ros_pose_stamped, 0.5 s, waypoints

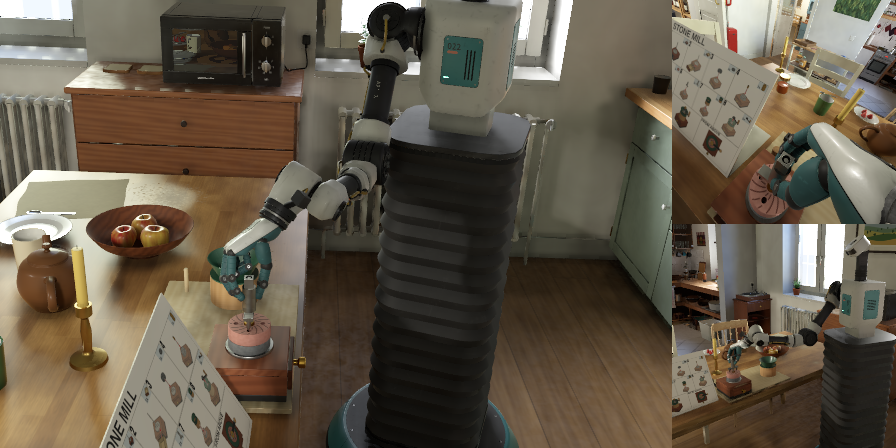R 653 -254 203, 32 20 -93, 58 -81 3, 17, tips 15 30 124, 23 62 125, 6 61 125, -10 43 56, -22 42 51. Base. Camera 1764 262 902, -87 -28 -41, -32 95 4
pose: {position: {x: 0.6527, y: -0.2537, z: 0.2035}, orientation: {x: -0.934, y: -0.303, z: -0.185, w: 0.046}}
gripper: {position: 0.0168}
thumb: {thumb_x: 0.0150, thumb_y: 0.0296, thumb_z: 0.1242}
index: {index_x: 0.0232, index_y: 0.0621, index_z: 0.1246}
middle: {middle_x: 0.0057, middle_y: 0.0608, middle_z: 0.1253}
ring: {ring_x: -0.0100, ring_y: 0.0429, ring_z: 0.0557}
little: {little_x: -0.0218, little_y: 0.0417, little_z: 0.0506}
base: {forward: 0.0000, left: 0.0000, turn_left: 0.000}

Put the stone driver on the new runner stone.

pose: {position: {x: 0.6537, y: -0.2548, z: 0.1987}, orientation: {x: -0.932, y: -0.309, z: -0.184, w: 0.048}}
gripper: {position: 0.0023}
thumb: {thumb_x: 0.0153, thumb_y: 0.0456, thumb_z: 0.1192}
index: {index_x: 0.0223, index_y: 0.0554, index_z: 0.1224}
middle: {middle_x: 0.0055, middle_y: 0.0520, middle_z: 0.1213}
ring: {ring_x: -0.0101, ring_y: 0.0432, ring_z: 0.0555}
little: {little_x: -0.0214, little_y: 0.0417, little_z: 0.0506}
base: {forward: -0.0001, left: -0.0002, turn_left: 0.000}
